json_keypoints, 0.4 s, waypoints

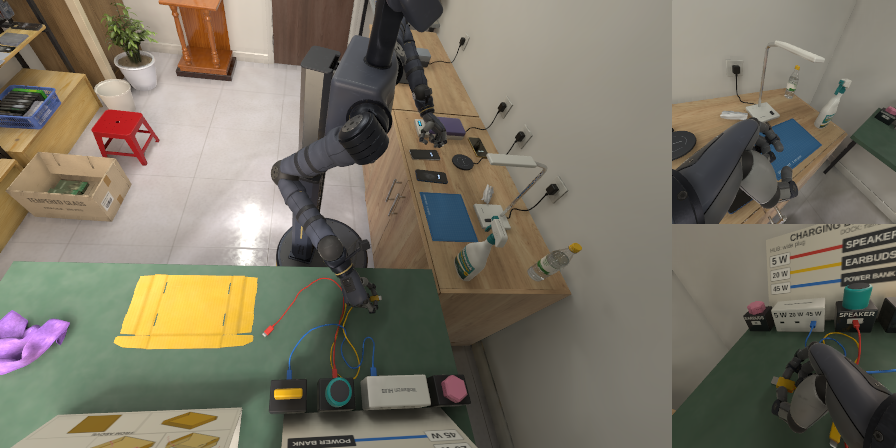R 235 -477 57, 71 19 -67, 26 -96 0, 4, tips 18 33 107, 18 59 108, 6 45 62, -10 43 56, -22 42 50. L 327 180 160, -9 -76 -64, -99 11 0, 13, tips 18 -27 106, 17 -67 108, 6 -44 74, -10 -40 66, -21 -39 60. Base. Camera 86 -864 917, -3 59 -81, 96 23 13
{"right": {"points": [149.5, -500.1, 137.8, 231.8, -465.2, 56.9, 238.2, -488.7, 56.9], "thumb": [18.3, 32.6, 106.7], "index": [18.1, 59.1, 108.4], "middle": [6.2, 45.0, 62.1], "ring": [-9.6, 42.8, 56.1], "little": [-21.9, 41.8, 50.3]}, "left": {"points": [337.3, 271.1, 237.1, 310.5, 181.4, 160.2, 343.5, 177.7, 160.2], "thumb": [17.5, -27.3, 106.5], "index": [17.3, -66.9, 107.5], "middle": [6.3, -43.9, 74.4], "ring": [-9.9, -40.3, 66.1], "little": [-21.5, -38.7, 59.7]}, "base": [0.0, 0.0, 0.000]}

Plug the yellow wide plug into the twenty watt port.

{"right": {"points": [162.3, -485.2, 140.4, 254.8, -494.0, 63.8, 250.8, -513.6, 63.9], "thumb": [18.3, 41.4, 101.9], "index": [20.1, 47.6, 101.9], "middle": [6.3, 44.2, 62.7], "ring": [-9.7, 43.0, 56.1], "little": [-21.3, 41.1, 50.9]}, "left": {"points": [337.5, 271.0, 237.0, 310.8, 181.3, 160.2, 343.7, 177.6, 160.2], "thumb": [17.5, -27.0, 106.4], "index": [17.2, -66.7, 107.5], "middle": [6.3, -43.9, 74.6], "ring": [-10.0, -40.6, 65.4], "little": [-21.1, -38.7, 59.1]}, "base": [0.1, 0.0, 0.000]}
